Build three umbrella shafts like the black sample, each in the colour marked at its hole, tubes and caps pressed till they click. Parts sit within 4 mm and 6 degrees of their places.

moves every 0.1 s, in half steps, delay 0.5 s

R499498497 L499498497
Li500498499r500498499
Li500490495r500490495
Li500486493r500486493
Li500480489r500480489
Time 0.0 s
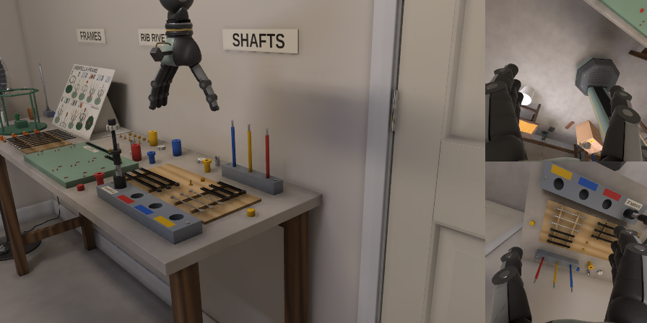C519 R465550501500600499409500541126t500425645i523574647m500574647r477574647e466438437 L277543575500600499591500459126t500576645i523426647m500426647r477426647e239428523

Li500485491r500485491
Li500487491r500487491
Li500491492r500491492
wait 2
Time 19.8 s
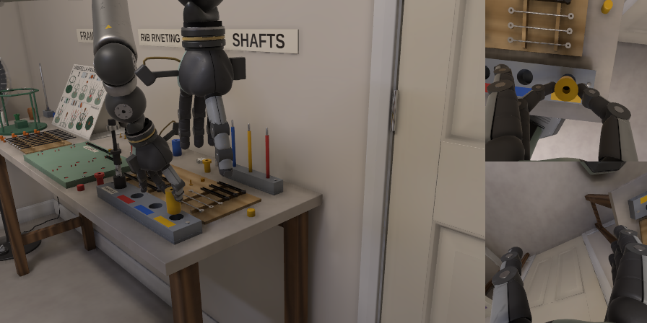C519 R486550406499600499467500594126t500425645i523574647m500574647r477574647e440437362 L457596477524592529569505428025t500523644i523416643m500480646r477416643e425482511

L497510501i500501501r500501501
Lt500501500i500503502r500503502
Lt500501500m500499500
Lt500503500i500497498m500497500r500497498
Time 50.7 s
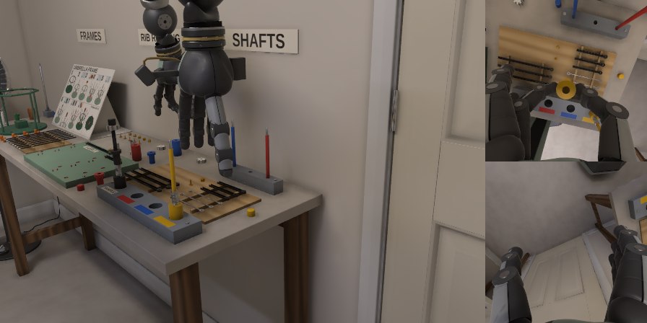C519 R486550406499600499467500594126t500425645i523574647m500574647r477574647e440437362 L460559521513596523578505437020t500520644i523422645m500482646r477420645e411453555

L483488399e514494416
L485498404
L489510430
L491520458
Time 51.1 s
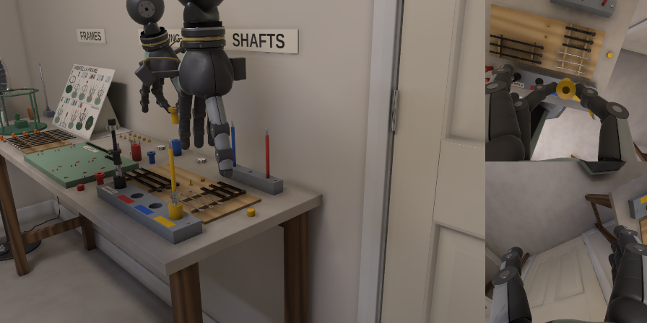C519 R486550406499600499467500594126t500425645i523574647m500574647r477574647e440437362 L457553498513596523578505437020t500520644i523422645m500482646r477420645e415444536

L495514481
hold
hold
hold
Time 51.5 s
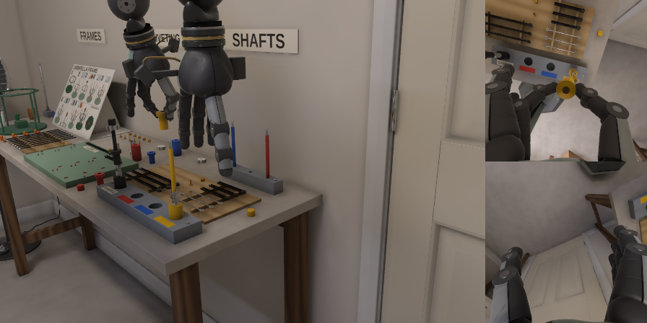C519 R486550406499600499467500594126t500425645i523574647m500574647r477574647e440437362 L455552480513596523577505437020t500520644i523422645m500482646r477420645e417444522

hold
hold
L499500502
L502500505
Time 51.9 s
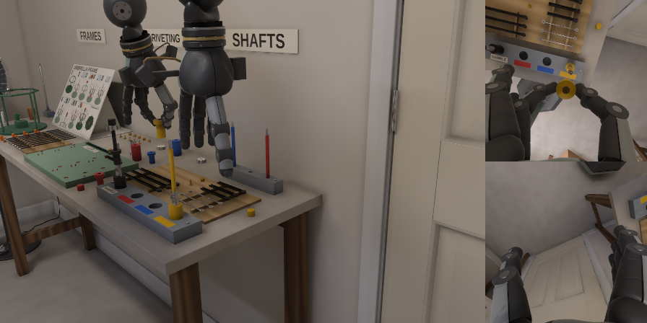C519 R486550406499600499467500594126t500425645i523574647m500574647r477574647e440437362 L454554476512596523578505437020t500520644i523422645m500482646r477420645e418446517

L505500507
L508498507
L508498507
L506500506
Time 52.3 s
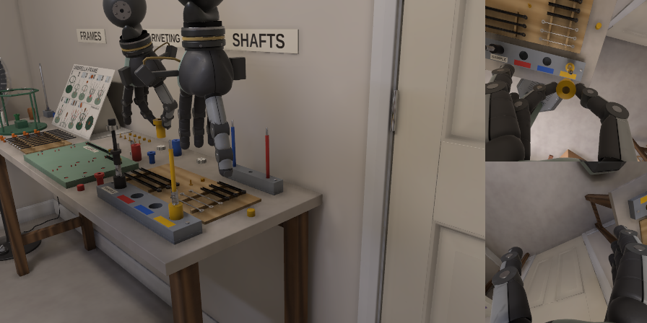C519 R486550406499600499467500594126t500425645i523574647m500574647r477574647e440437362 L454554476512597523578505437020t500520644i523422645m500482646r477420645e418446517

L506502506
L504502505
L502504505
L498508503
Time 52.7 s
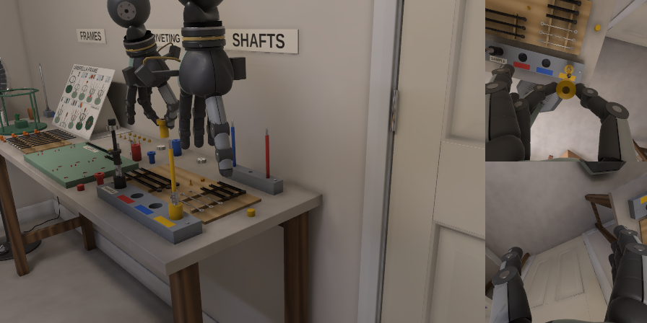C519 R486550406499600499467500594126t500425645i523574647m500574647r477574647e440437362 L456554477512597523577505437020t500520644i523422645m500482646r477420645e418446518

L499508502
L497508501
L497508501
L497510501
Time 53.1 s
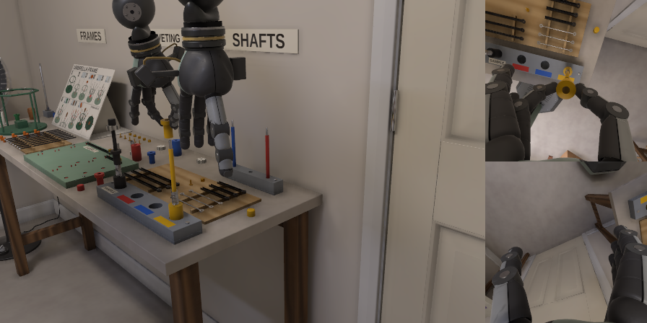C519 R486550406499600499467500594126t500425645i523574647m500574647r477574647e440437362 L458555478512597523578505437020t500520644i523422645m500482646r477420645e419447518

L497510501
L496508503
L496508503
L496510503
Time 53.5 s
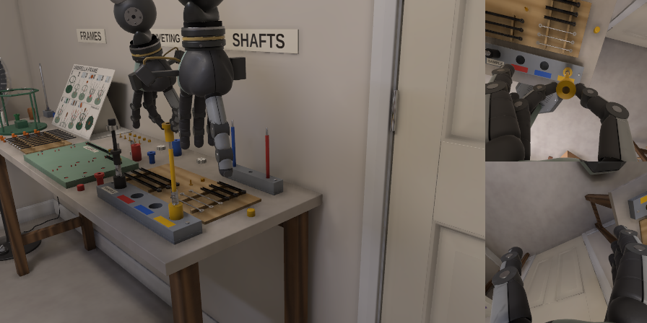C519 R486550406499600499467500594126t500425645i523574647m500574647r477574647e440437362 L458558478512597523577505437020t500520644i523422645m500482646r477420645e419449518

L497510501
L497508501
L497508501
L497508501
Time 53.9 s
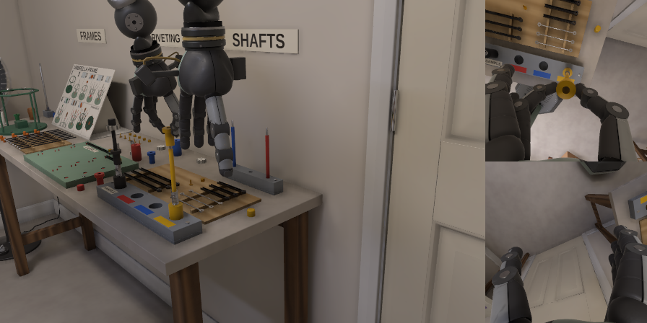C519 R486550406499600499467500594126t500425645i523574647m500574647r477574647e440437362 L458560478512597523577505437020t500520644i523422645m500482646r477420645e420450517

L497506501
hold
hold
hold
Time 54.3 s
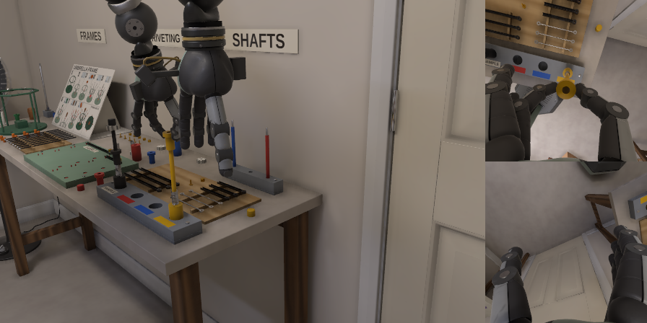C519 R486550406499600499467500594126t500425645i523574647m500574647r477574647e440437362 L458562478512596523578505437020t500520644i523422645m500482646r477420645e420451517

hold
L496498503
L495498504
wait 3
L496512500
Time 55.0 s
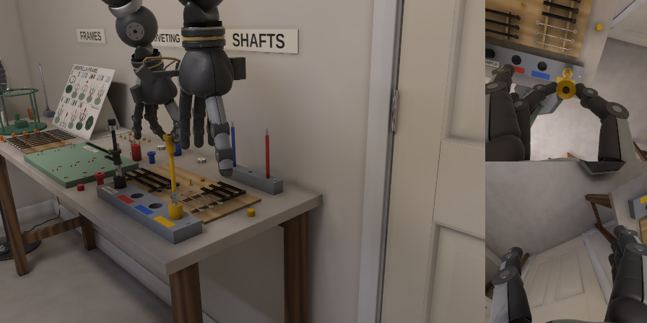C519 R486550406499600499467500594126t500425645i523574647m500574647r477574647e440437362 L458563478513596523577505437020t500520644i523422645m500482646r477420645e421452517

L496530500
L496548500
L498560499
L498566499e515562494
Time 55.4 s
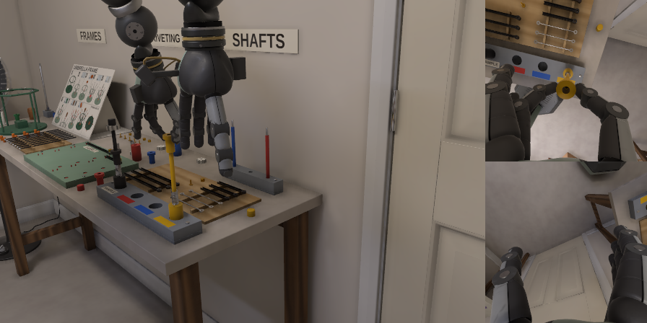C519 R486550406499600499467500594126t500425645i523574647m500574647r477574647e440437362 L458563478513597523577505437020t500520644i523422645m500482646r477420645e421452517

L497564498t500491497m500514495e513564498
L496550500t500497499m500505499e508548498
L497534501t500501500m500499500
L496516503
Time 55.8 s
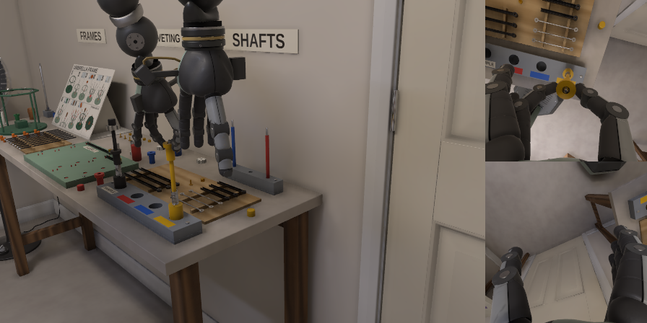C519 R486550406499600499467500594126t500425645i523574647m500574647r477574647e440437362 L457569478512596523577505437020t500520644i523422645m500482646r477420645e422456516

Lt500501500
L497498501t500501500m500500499
Lt500503500m500498500
Lt500506500i500492496m500495500r500492496
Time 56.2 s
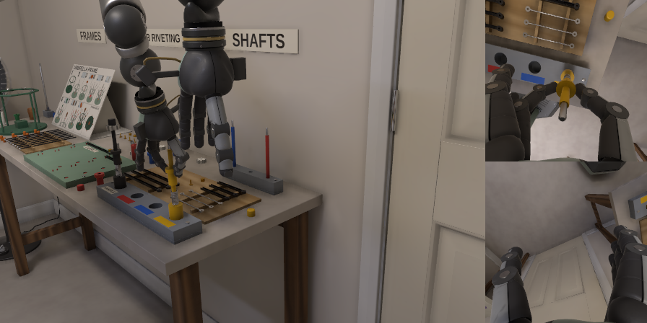C519 R486551406499600499467500594126t500425645i523574647m500574647r477574647e440437362 L457583477512597523577505437021t500520644i523422645m500481646r477420645e424468515

L497494501i500486492m500495500r500487493
L497476501i500483489r500488493
L497456501i500485489m500498500r500487490
L496434503i500489491
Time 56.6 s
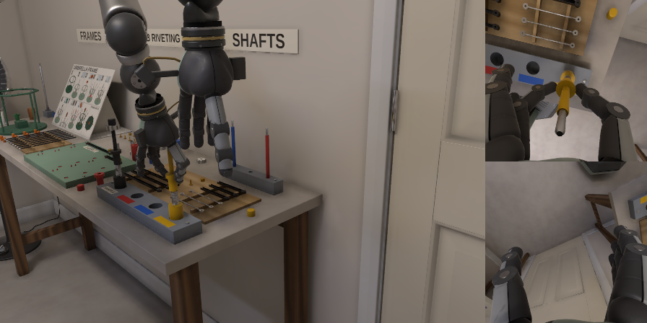C519 R486550406499600499467500594126t500425645i523574647m500574647r477574647e440437362 L457585477513596523577505437024t500522644i523422645m500480646r477420645e425470515

L496418503t500503501i500492494m500497501r500492493
L497412501r500494495
L495418504t500503500m500497500
L497434521500498500500e483448518
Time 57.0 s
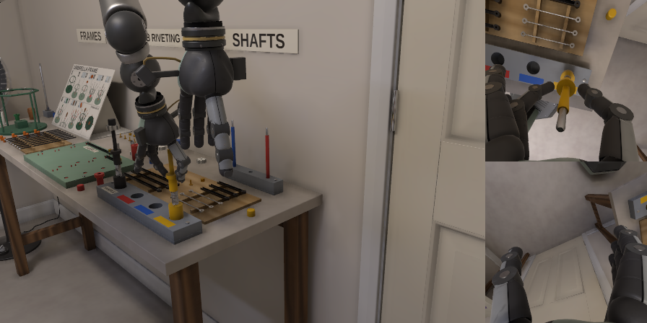C519 R486550406499600499467500594126t500425645i523574647m500574647r477574647e440437362 L457583477513597523577505437034t500527644i523410639m500475646r477409639e425468515

L498456545500496500500t500501500m500499500e480448523
L501472576501496498500e479458546
L500488598501494498500e482478565
L499498612501492498500
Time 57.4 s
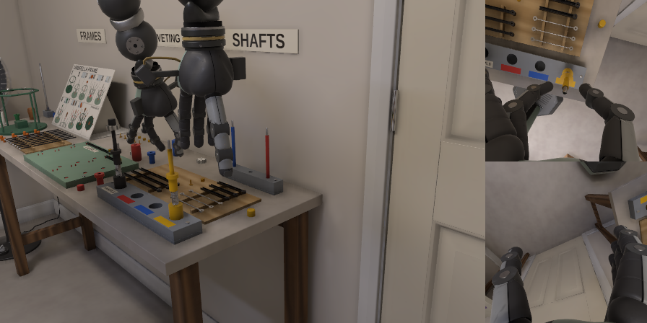C519 R486550406499600499467500594126t500425645i523574647m500574647r477574647e440437362 L457567477513597523577505437038t500529645i523398629m500473647r477400631e422458518

L499504609501492498500
L500508607504492497500
L500514607504492497500e482516573
L500518607504490497500
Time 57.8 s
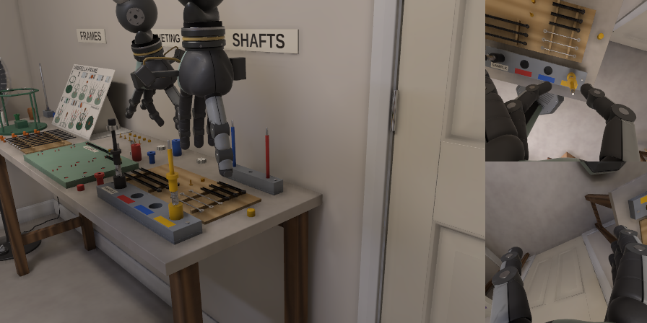C519 R486551406499600499467500594126t500425645i523574647m500574647r477574647e440437362 L458556489513596524579504439042t500531645i523398629m500471647r477397629e417446529

L499520605503490499500
L499522605501490498500
L500524603502490497500
L501528606503490495500e476542564
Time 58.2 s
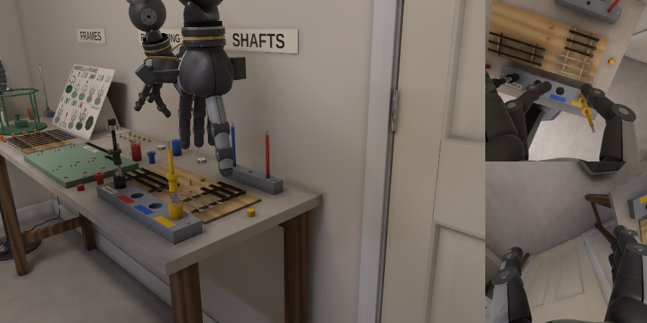C519 R486550406499600499466500594126t500425645i523574647m500574647r477574647e440437362 L458558513513596526583504444042t500531645i523398629m500471647r477397629e412447546

L502530604504490497500e473550565
L501534601504490497500e473558561
L501536601504490497500e473556553
L499542600502490497500e470554550
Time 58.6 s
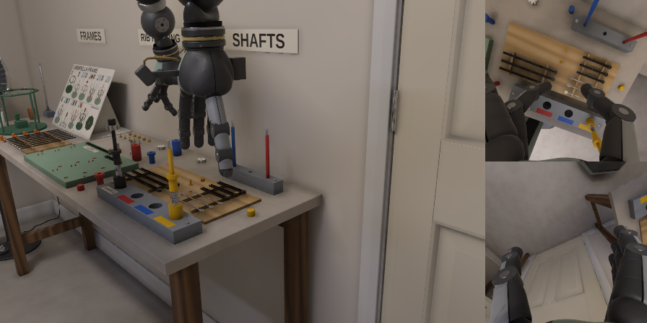C519 R486550406499600499467500594126t500425645i523574647m500574647r477574647e440437362 L459562533512595528586504449042t500531645i523398629m500471647r477397629e409449557

L501546597502490497500e476556539
L501548592504492497500e477558533
L499554591504492497500e477562529
L499562584502492497500e489556516
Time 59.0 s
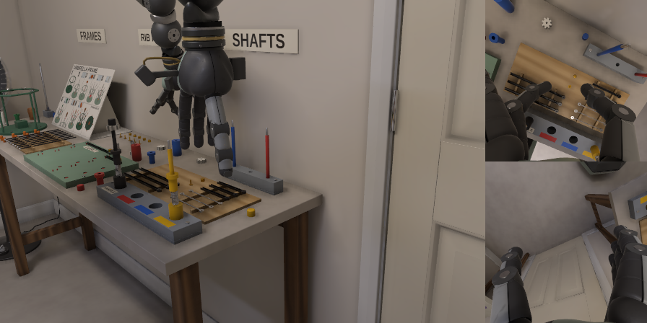C519 R486550406499600499467500594126t500425645i523574647m500574647r477574647e440437362 L459569555512594531590503456042t500531645i523398629m500471647r477397629e402459570

L500570578502492497500e496554507
Re504502505 L501578564502492497500e500566500
L500582550502494497500e507570492
L499572531502496497500
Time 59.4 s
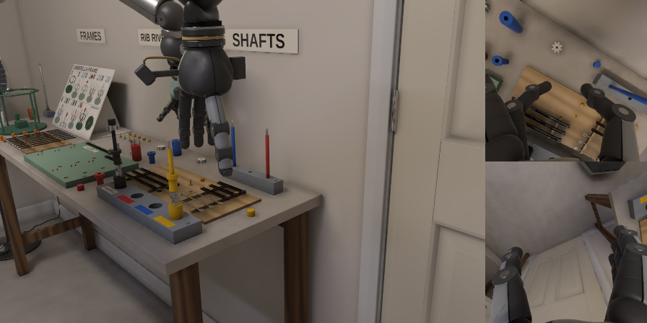C519 R486550406499600499467500594126t500425645i523574647m500574647r477574647e440437362 L460581579510594534593503463042t500531645i523398629m500471647r477397629e395474581

L499552513
L499526502501498498500
L498506499
hold
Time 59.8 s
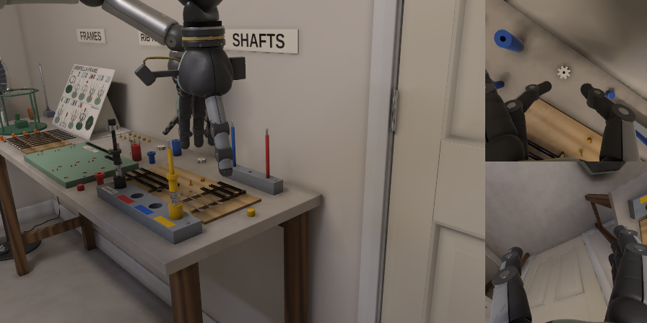C519 R486550406499600499466500594126t500425645i523574647m500574647r477574647e439438361 L460595593510593535595502468042t500531645i523398629m500471647r477397629e394483583

hold
hold
hold
L498498499
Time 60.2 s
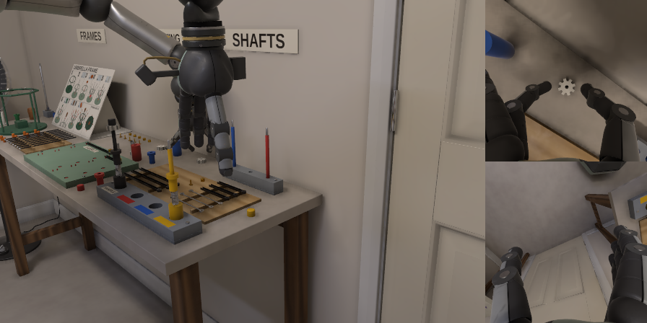C519 R486550406499600499467500594126t500425645i523574647m500574647r477574647e440437361 L460607598510593536596501471042t500531645i523398629m500471647r477397629e395492581

L499498497
hold
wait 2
L497510498
L496522495
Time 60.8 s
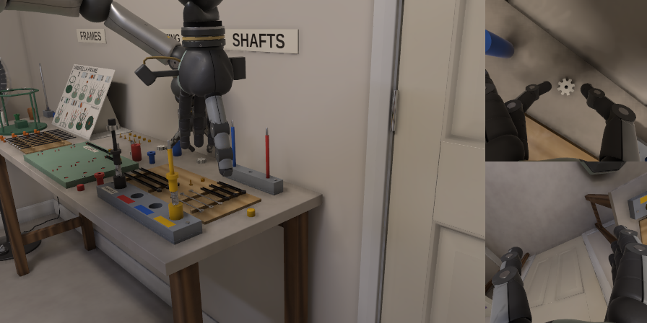C519 R486550406499600499467500594126t500425645i523574647m500574647r477574647e440437362 L460607598510593536596501471042t500531645i523398629m500471647r477397629e395492581

L496532495
L497534496t500498500m500502500
L497530496t500495500m500505500
L497520501t500495500m500505500
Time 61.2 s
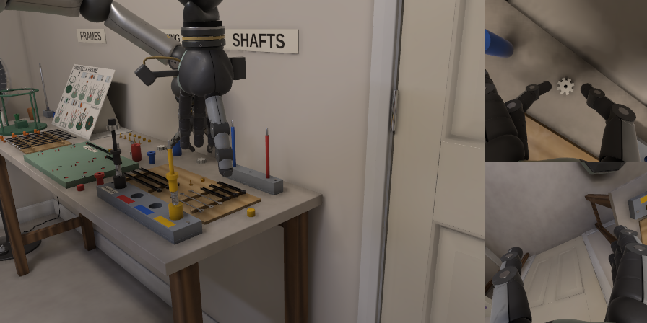C519 R486550406499600499467500594126t500425645i523574647m500574647r477574647e440437361 L461607598510593536596501471042t500531645i523398629m500471647r477397629e395492580

L497510501t500495500m500505500
Lt500495500m500505500
Lm500505500
Lt500494500m500505500
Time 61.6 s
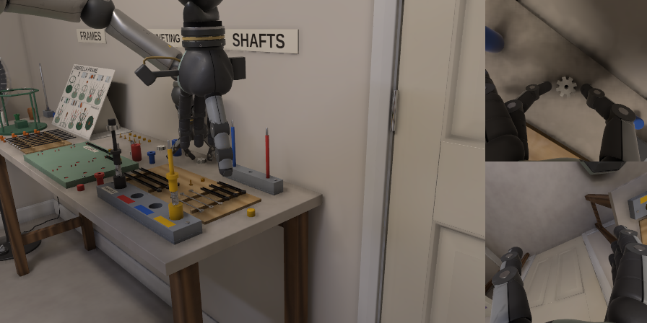C519 R486550406499600499467500594126t500425645i523574647m500574647r477574647e440437362 L460614597510593536596501471040t500530645i523398629m500472647r477397629e397496578

Lm500505500
L493508501t500494500m500505500
L492496502t500494500m500505500
L491480500501502503500m500505500
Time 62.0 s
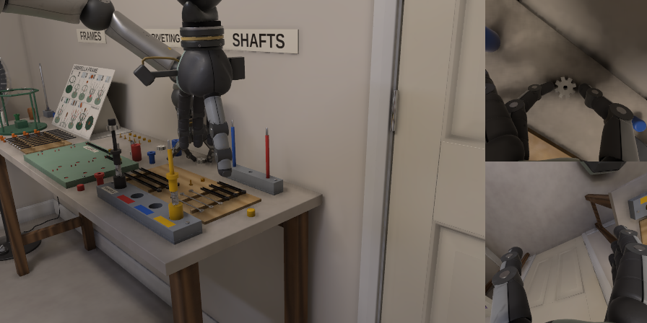C519 R486550406499600499467500594126t500425645i523574647m500574647r477574647e440437362 L461615597511593536596500471034t500527645i523398629m500475647r477397629e397498578

L494452494501508503500t500497498m500506498
L494426485500512500500t500494497i500503502m500513495r500503503
L492412468500518500500i500507506m500512495r500507506
L491410451500522500500t500495498m500508497r500508506
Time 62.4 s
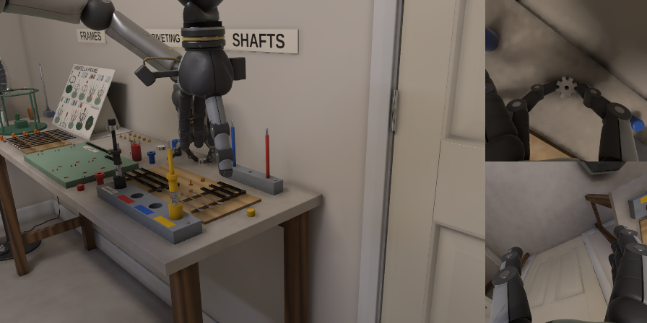C519 R486551406499600499467500594126t500425645i523574647m500574647r477574647e440438362 L461615596511593536596500471028t500524646i523398629m500478647r477397629e397497578

L491416438500524500500t500494498i500506505m500508497r500507506
L493422430500526500500t500492498i500506505m500510497r500506505
L492430420499528502500t500491498i500506504m500512496r500507504
L490434415499530502500t500490497i500505503m500514495r500505504e503454495
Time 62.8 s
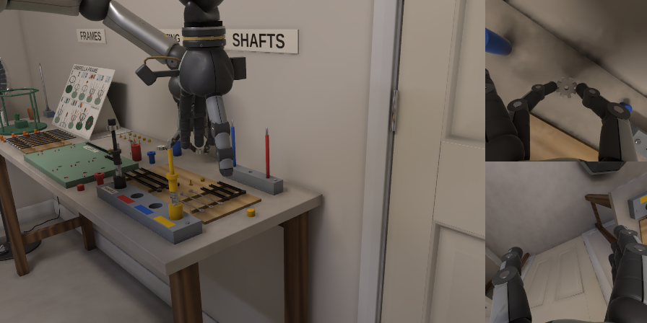C519 R486550406499600499466500594126t500425645i523574647m500574647r477574647e440437361 L460601593513593535593501462026t500524645i523401632m500480646r477400631e393487583

L489440409500532500500t500490497i500503502m500516495
L490446407500532500500t500491497m500514495
L490452407500532500500t500492498m500512496
L489454405500534500500t500493498m500510497
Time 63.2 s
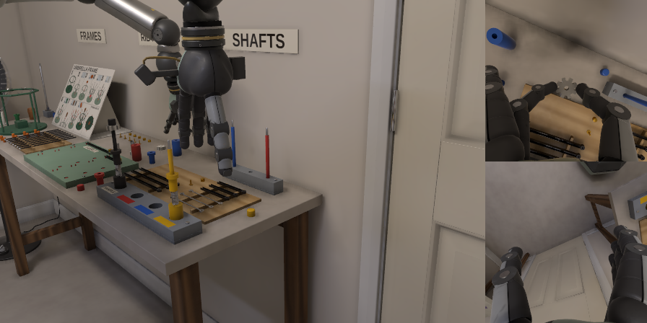C519 R486550406499600499467500594126t500425645i523574647m500574647r477574647e440437362 L459586581519593532585501447026t500523645i523406637m500480646r477407637e390479586

L488458402499534502500t500495499m500508498
L489462405501534503500i500496497r500497498
L490464403500534500500
L490468398500534500500r500496498e531474465
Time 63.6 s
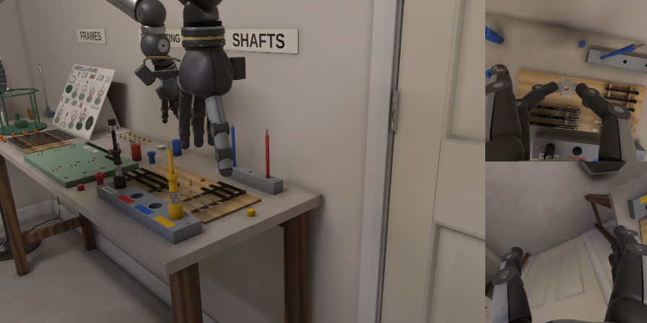C519 R486550406499600499467500594126t500425645i523574647m500574647r477574647e440437362 L457572558527593526568501427025t500523645i523414642m500480646r477413641e391469584

L489472400500532500500
L490472398500532500500
L487476399500530500500i500495496r500501500
L488478397500530500500r500503502
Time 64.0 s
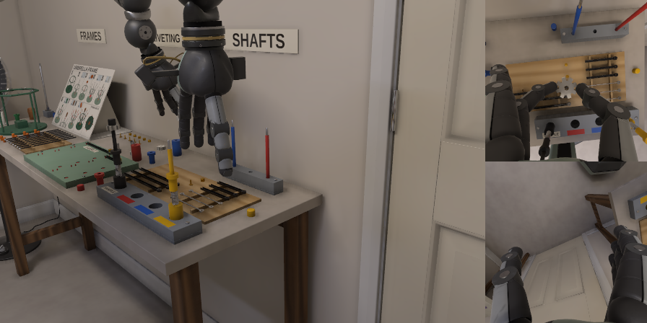C519 R486550406499600499467500594126t500425645i523574647m500574647r477574647e440437362 L455565540532593520550501413026t500523645i523414642m500480646r477412641e394465581

L489484396500528500500
L490488398499526502500r500504502
L488496397497524501500r500502501e538496432
L491506406498522499500
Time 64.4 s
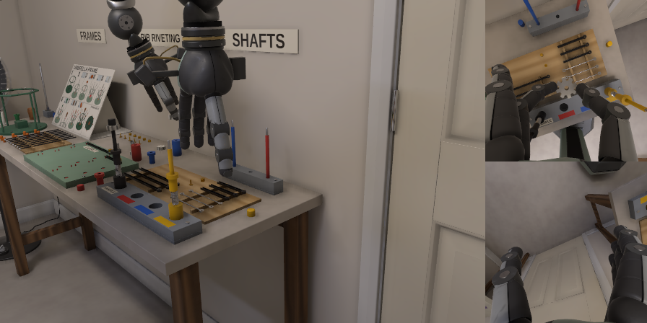C519 R486550406499600499467500594126t500425645i523574647m500574647r477574647e440437362 L454558515536593511525502403026t500524645i523414642m500480646r477410639e404459569

L492516429500516500500r500502501
L494522458500510500500
L495518484
L497506498
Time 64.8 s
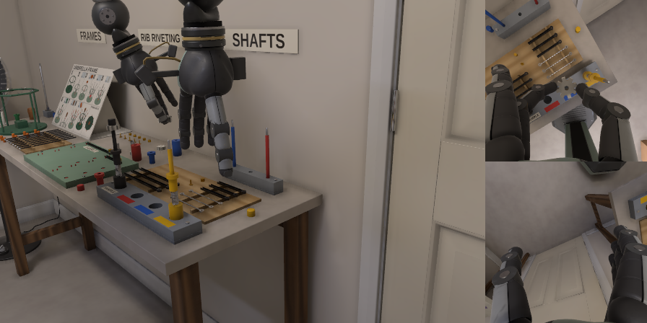C519 R486550406499600499467500594126t500425645i523574647m500574647r477574647e440437362 L452556495537593504507502400026t500524645i523414642m500480646r477414641e411458559

L496498503498500499500
hold
L498498499
L503498499
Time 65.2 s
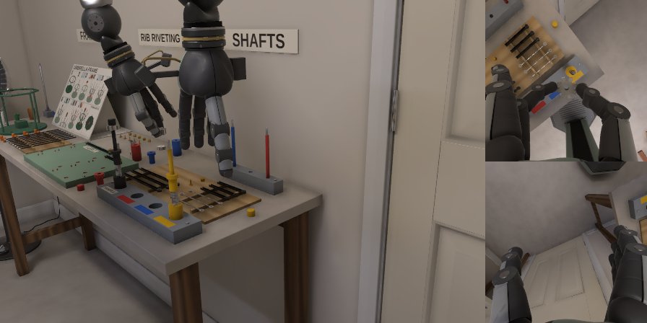C519 R486550406499600499467500594126t500425645i523574647m500574647r477574647e440437362 L451560481537593500496502400026t500524645i523414642m500480646r477416642e417459547

L505500498
L506500497
L506498497
L506498497
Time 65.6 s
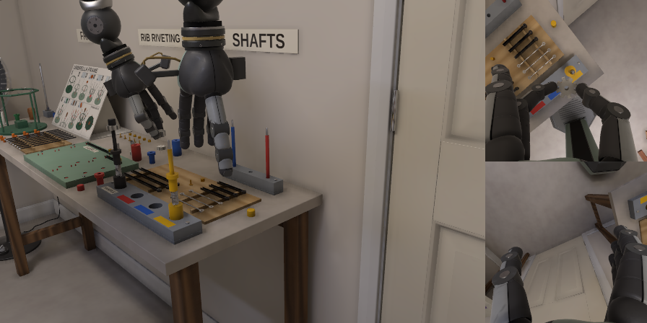C519 R486550406499600499466500594126t500425645i523574647m500574647r477574647e440437362 L451560481537593499496501400026t500524645i523414642m500480646r477416642e417460547

L506500497
L506500497
L506500497
L506500497
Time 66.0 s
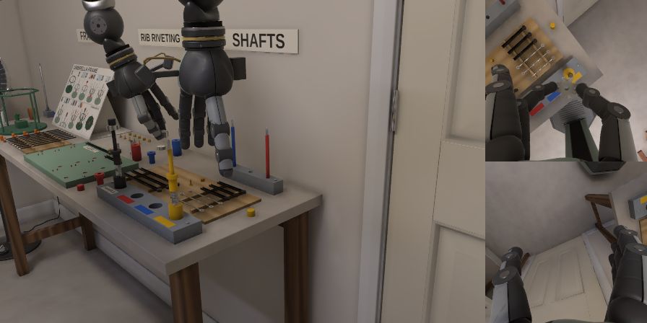C519 R486550406499600499467500594126t500425645i523574647m500574647r477574647e440437362 L453560480537593499496501400026t500524645i523414642m500480646r477416642e417460546

L505500498
L503502499
L501506498
L500508500
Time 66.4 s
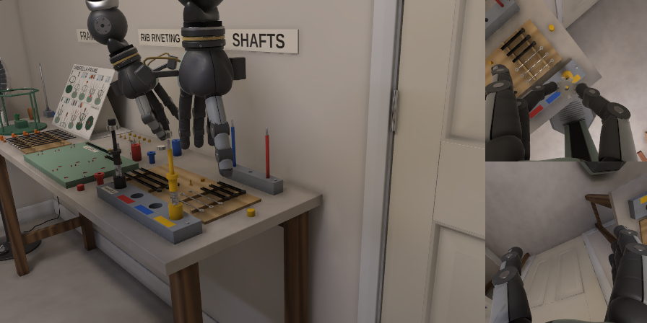C519 R486550406499600499467500594126t500425645i523574647m500574647r477574647e440437362 L455560479537593499496501400026t500524645i523414642m500480646r477416642e418461545

L499508502
L497508501
L497508501
L497508501
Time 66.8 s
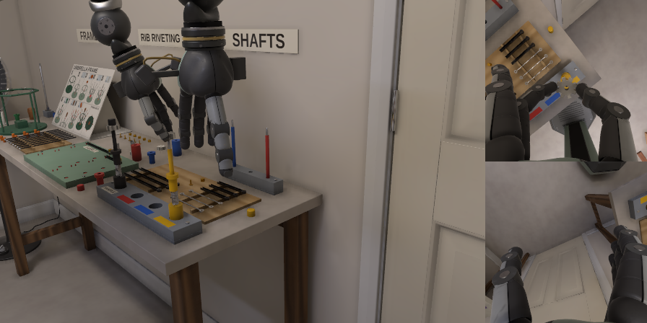C519 R486550406499600499467500594126t500425645i523574647m500574647r477574647e440437362 L456561478537593499496501400026t500524645i523414642m500480646r477416642e418461544

L496508503
L496510503
L497510501
L497508501
